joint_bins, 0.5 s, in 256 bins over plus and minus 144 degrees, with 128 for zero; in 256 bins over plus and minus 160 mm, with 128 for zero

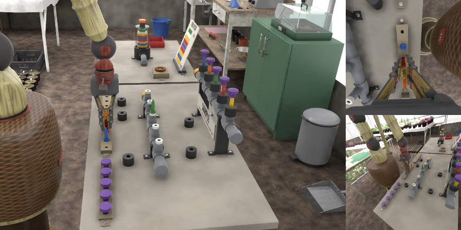R joints -15 -5 43 122 0 20 -81, 351 84 57, -1 0 -100, -100 -10 1, 10. Torso joints 249. Camera 505 -1079 697, 6 89 -46, 100 -5 4

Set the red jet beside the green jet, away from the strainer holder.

131 126 123 126 128 137 125 12 128
